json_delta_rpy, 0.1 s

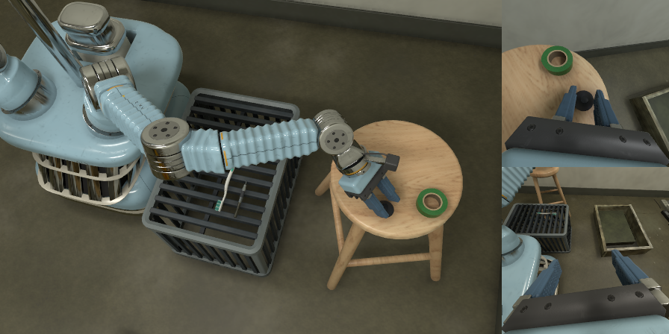R 438 -18 641, 6 76 -65, 98 9 19, 94. L 189 911 479, 25 61 -75, 93 -38 0, 34. Camera 568 849 1441, -37 -23 -90, -28 95 -13

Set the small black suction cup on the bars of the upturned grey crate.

{"left": {"rotation": {"roll": 0.3, "pitch": 0.3, "yaw": 0.0}, "grip": 0.00}}
